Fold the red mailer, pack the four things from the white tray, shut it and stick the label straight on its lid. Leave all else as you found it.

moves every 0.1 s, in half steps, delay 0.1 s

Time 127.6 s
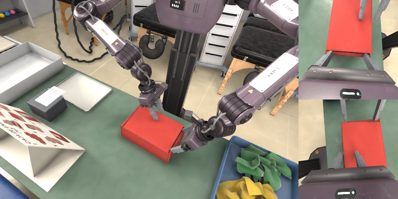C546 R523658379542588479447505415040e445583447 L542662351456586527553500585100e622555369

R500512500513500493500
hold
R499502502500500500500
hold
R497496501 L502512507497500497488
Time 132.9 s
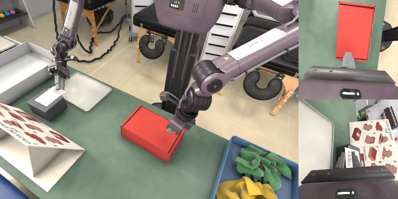C546 R404660413519541411477414455020e428567503 L531646351478597513553500585000e608542366

R505474497
hold
R504494501
hold
R501496503499500502480
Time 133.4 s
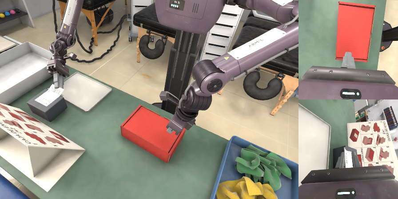C546 R404657412519541411477414455020e427564504 L531646351478597513553500585000e608542366

hold
hold
hold
R502498501
hold
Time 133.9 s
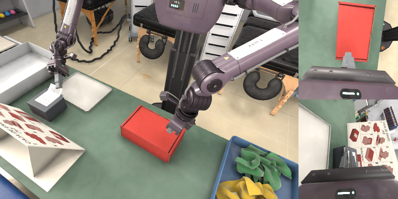C546 R404657412519542411478414455000e427564505 L531646351478597513553500585000e608542366

hold
hold
hold
hold
R502490501
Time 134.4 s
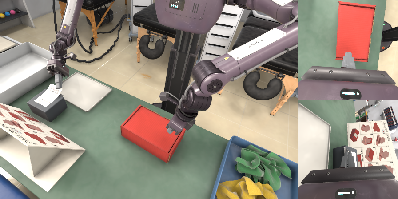C546 R404657412519541411478414455000e427564504 L531646351478597513553500585000e608542366

R501478498498500499500
R499470496495500503500
R499466496490500505500
R501464498482500509500
R503466503476500511500
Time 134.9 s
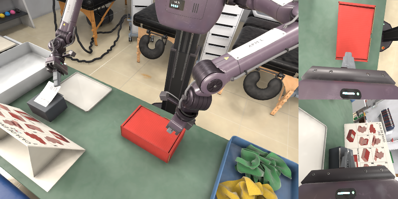C546 R403650411518537409480410460000e428562506 L531646351478597513553500585000e608542366

R506470506475500513500
R506474506476500511500
R505480504481500509500
R505488504487500507500
R503494503492500504500
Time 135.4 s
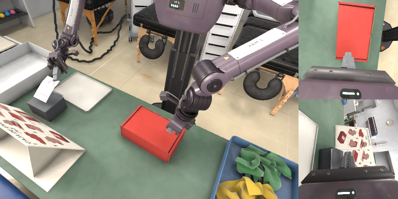C546 R404644412515519403490403479000e428566506 L531646351478597513553500585000e608542366

hold
R504498501
hold
hold
R543498490498502499500
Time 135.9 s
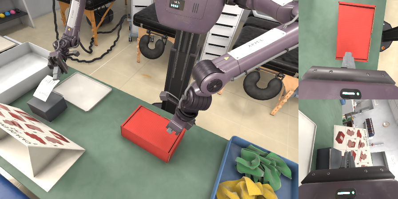C546 R404644412515517403491402481000e428567505 L531646351478597513553500585000e608542366

R582498480
R598498476499502502500
R598498476499502502500
R598498476497502501500
R595498477
